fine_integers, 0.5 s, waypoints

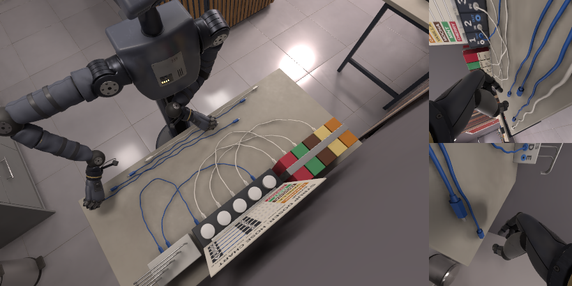R 307 -573 923, 5 -81 -59, 99 9 -5, 13, tips 15 27 124, 15 67 126, 6 44 74, -10 40 66, -21 39 60. L 243 108 923, -10 80 -59, -99 -9 5, 13, tips 16 -27 124, 15 -66 125, 7 -44 74, -10 -40 66, -21 -39 60. Base. Camera 718 -151 1937, -34 18 -92, 52 85 -2
30724,-57259,92320,15553,17521,-8447,1284,1522,2726,12412,1529,6666,12566,634,4355,7392,-1008,4011,6604,-2111,3912,5955,24346,10842,92319,-17381,16240,9348,1263,1580,-2735,12384,1480,-6640,12525,652,-4356,7433,-1003,-4050,6578,-2111,-3891,5958,0,0,0

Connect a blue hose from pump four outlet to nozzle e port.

30517,-56954,87002,15590,17464,-8590,1324,1505,2713,12412,1520,6635,12563,664,4318,7338,-1037,4028,6635,-2159,3926,5907,24234,10941,86802,-17330,16248,9445,1292,1608,-2738,12381,1460,-6618,12521,569,-4375,7374,-1006,-4054,6595,-2072,-3888,6003,18,0,-2
